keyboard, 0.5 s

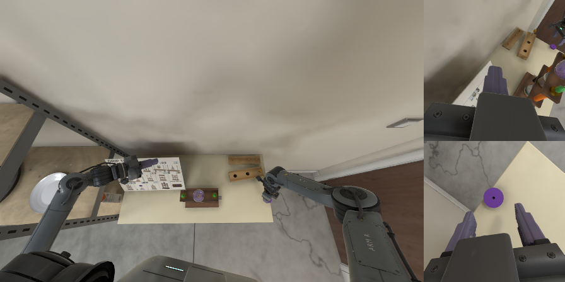R 357 948 44, 24 95 -22, -67 0 -75, 64. L -276 666 188, 76 50 42, 48 0 -87, 0. Base. Head 11 66. Camera 1038, 0 91 41, 100 0 0

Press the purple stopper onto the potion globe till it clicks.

R> d8 f23 s6 k1 e4 l1
